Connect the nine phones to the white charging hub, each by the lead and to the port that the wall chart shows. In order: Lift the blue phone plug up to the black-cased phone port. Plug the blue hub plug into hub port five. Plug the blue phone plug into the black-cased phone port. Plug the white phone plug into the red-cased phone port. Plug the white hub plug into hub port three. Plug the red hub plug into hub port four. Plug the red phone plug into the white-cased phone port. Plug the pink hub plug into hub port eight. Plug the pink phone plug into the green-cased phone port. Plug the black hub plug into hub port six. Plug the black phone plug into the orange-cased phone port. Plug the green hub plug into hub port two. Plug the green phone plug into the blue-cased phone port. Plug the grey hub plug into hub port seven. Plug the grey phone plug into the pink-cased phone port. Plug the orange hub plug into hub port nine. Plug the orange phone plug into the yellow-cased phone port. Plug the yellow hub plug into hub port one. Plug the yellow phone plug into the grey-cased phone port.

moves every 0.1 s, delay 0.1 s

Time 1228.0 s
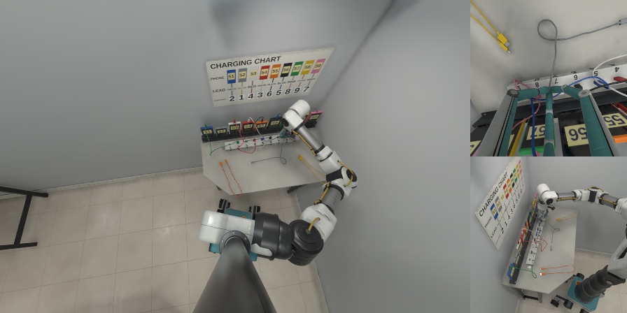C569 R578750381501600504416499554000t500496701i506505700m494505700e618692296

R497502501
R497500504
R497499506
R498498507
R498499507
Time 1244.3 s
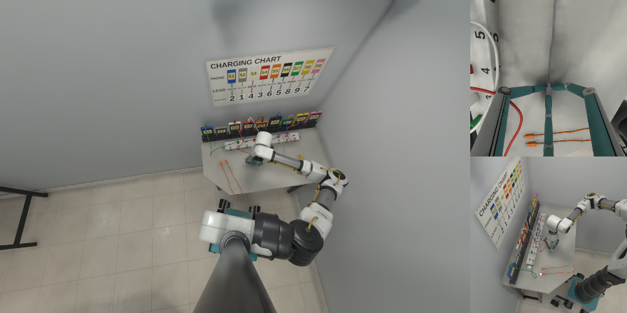C569 R529768344490599497478495403019t500484699i514508699m486508699e612700296

hold
Rt500504500i496498500m500501500
hold
Rt500504500
Rt500501500m503497499
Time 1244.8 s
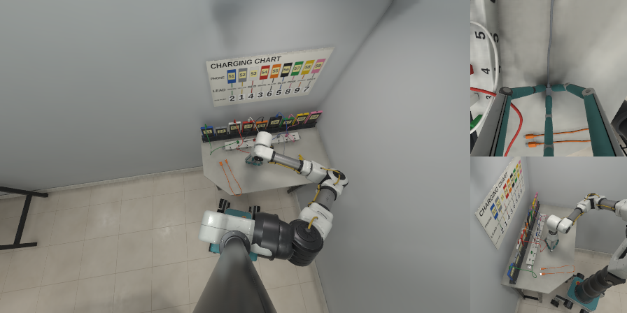C569 R529768345490599498478495403017t500487699i511507699m485509700e612700296

Rt500505498i493495497m509494497
Rt500509496i488492495m514492495
Rt500509497
hold
R499499499
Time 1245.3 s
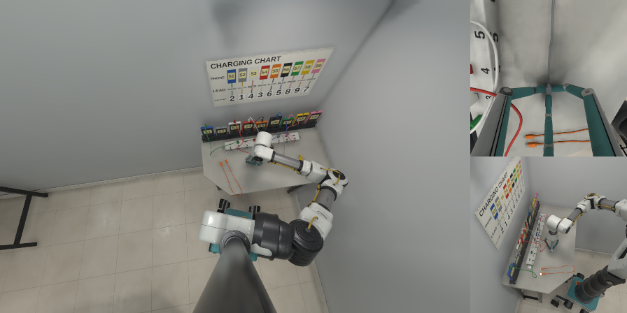C569 R529768344490599498478495403012t500489698i510506698m487507699e612701296

R499495499
R499487499
R499478499
R499477499
R499483499
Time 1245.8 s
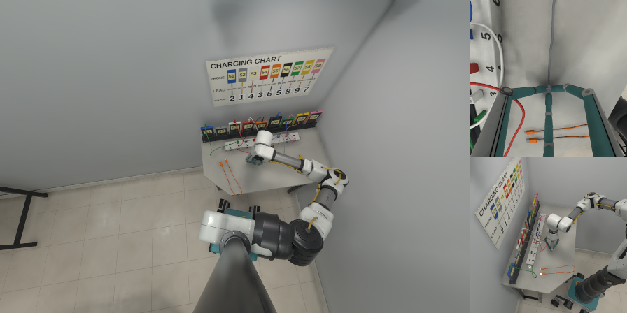C569 R528764344490599497478495403009t500489698i509507698m491505698e613699297

hold
hold
hold
R503494499500502500500i490493497m507496498
R509488499500505501500t500507498i491494497m506496498
R518479498499509501500t500506498i492494497
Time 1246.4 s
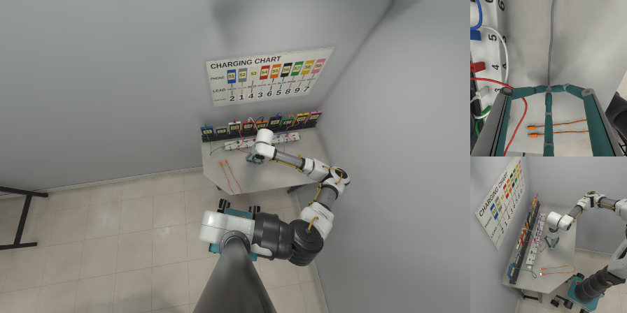C569 R529761344490599497477495403009t500489698i509507699m491505698e613697297

R525472498499513502500m505497498
R531467500499519502500i493494497
R534465502500524501500t500505498
R536466505500529500500
R536467506500532500500
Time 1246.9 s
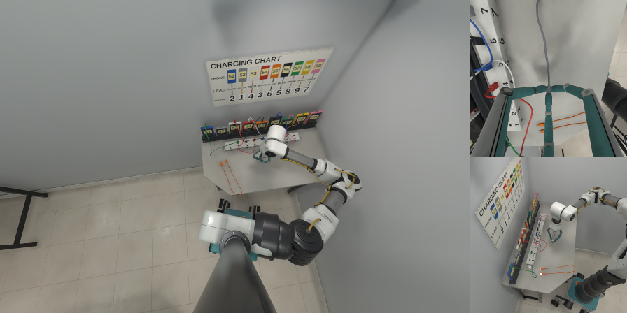C569 R540749344487599499457494410009t500488698i509507699m491505698e622692291

R536468507499534500500
R536469508500534500500
R535471509500533500500
R535473510500531500500
R538476512500530500500
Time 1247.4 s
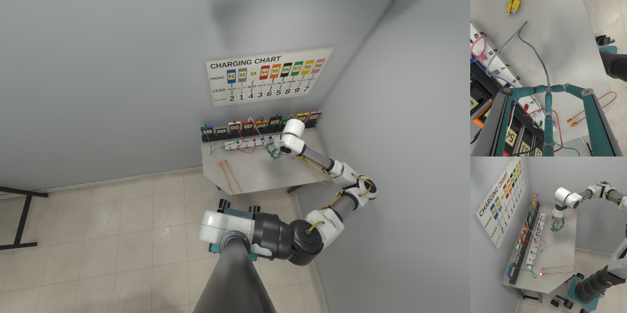C569 R556736348488599506419493441009t500488698i510507699m491505698e630684284

R542480515500530500500
R545484518501529500500
R547486521501528500500
R547487521501527500500
R546487521501527500500
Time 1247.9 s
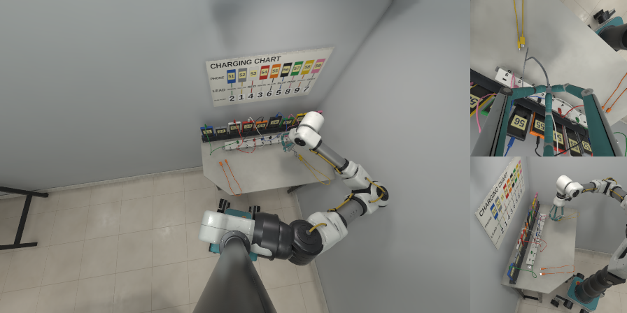C569 R574728356491599511402493482009t500488698i510507699m491505698e635679278

R545488521502526500500
R546489522502526500500
R546492526502522500500
R544495529501517500500
R540499533501511500500
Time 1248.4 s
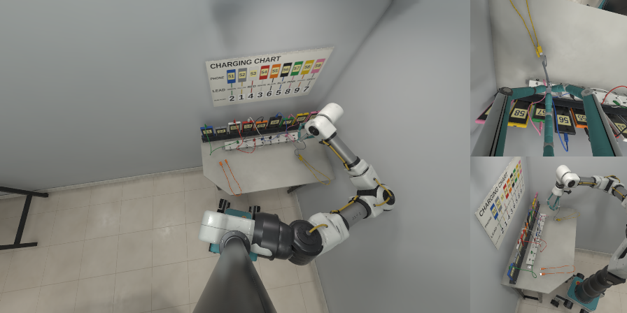C569 R595724366495599516402492520009t500488698i510507699m491505698e637676275

R537501535501506499500
R537503537501504499500
R538504537501504499500
R538504538501504499500
R537505538501504499500
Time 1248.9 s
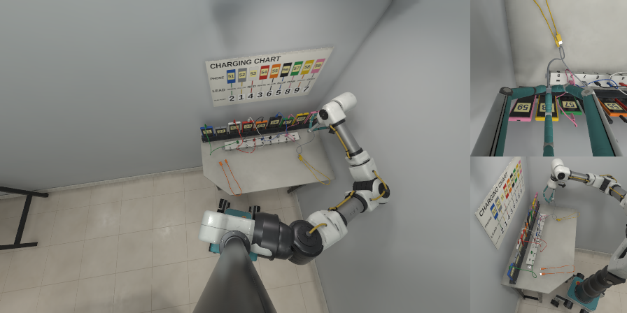C569 R613725382496599516405491531009t500488698i510507699m491505698e633676282

R531505536
R525505534501502499500
R516505530
R510505526e483493524
R506504520
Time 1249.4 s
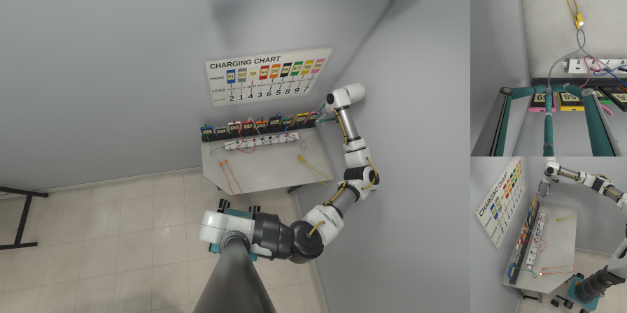C569 R626728397497599517407491535009t500488698i510507699m491505698e626675294

R503501514t500505499m505499498
R502500507
hold
hold
hold
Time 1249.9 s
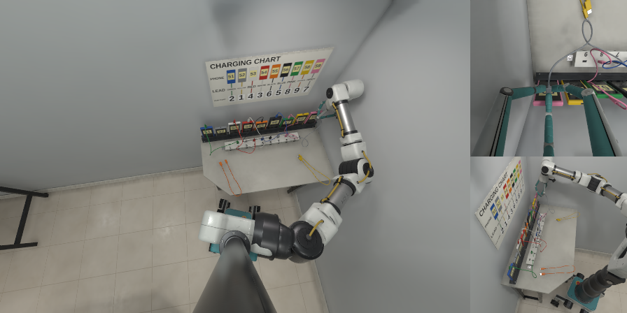C569 R628729403498599517407492535010t500488699i510507699m491505698e622673300

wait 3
R498498499
hold
hold
R498498497 B501500500
R499498494 B503501500
R500498491 B507502500
R500498488 B510504500
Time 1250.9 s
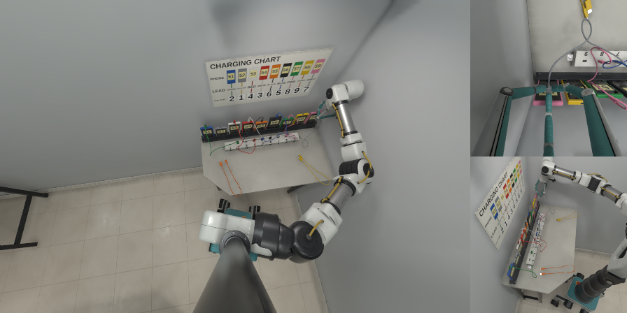C569 R628729403498598517407492535010t500488699i510507699m491505698e622673299

R500498487 B512505500
R500499485 B512505500
R500498485 B511504500
R500499487 B509503500
R501498490 B507502500
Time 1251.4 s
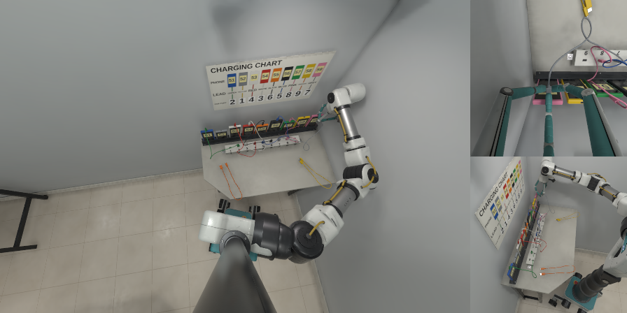C569 R629729398498598517407492535010t500488699i510507699m491505698e626674294

hold
hold
hold
Ri493493497m504497499
hold
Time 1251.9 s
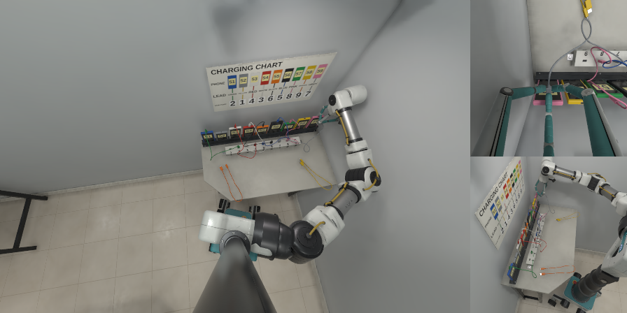C569 R629729395498598517407492535010t500488699i510507699m491505698e628675292

hold
hold
R498498504t500505499i493494497m504498499
R498497509t500504499i494494497m504499499
R498497514
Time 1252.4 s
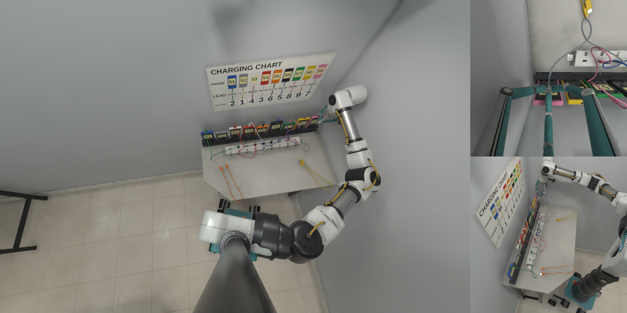C569 R629729396498598517407492535010t500488699i510506699m491505698e626674294

R497496515m503499498
R497495511502500500500i495495498
R497494507503501500500
R498493503506501501500m502499500
R498493502508500501500
